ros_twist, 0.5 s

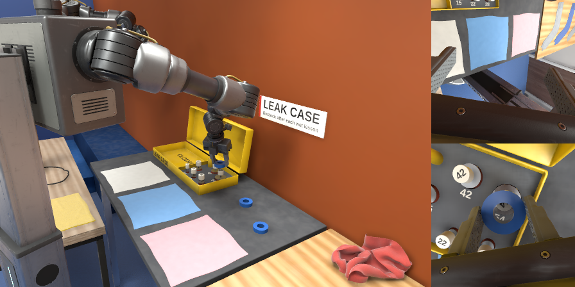R 604 -144 908, 33 8 -94, 21 -98 0, 51. L 536 177 1256, -16 -63 -76, -47 -63 62, 110. Base. Camera -350 -877 1427, 74 59 -34, 63 -78 1

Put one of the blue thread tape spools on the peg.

right_twist: {linear: {x: 0.101, y: 0.162, z: -0.001}, angular: {x: 0.00, y: 0.00, z: -0.05}}
right_gripper: {position: 0.046}
left_twist: {linear: {x: 0.000, y: 0.000, z: 0.000}, angular: {x: 0.00, y: 0.00, z: 0.00}}
left_gripper: {position: 0.110}
cmd_vel: {linear: {x: 0.000, y: 0.000}, angular: {z: 0.000}}
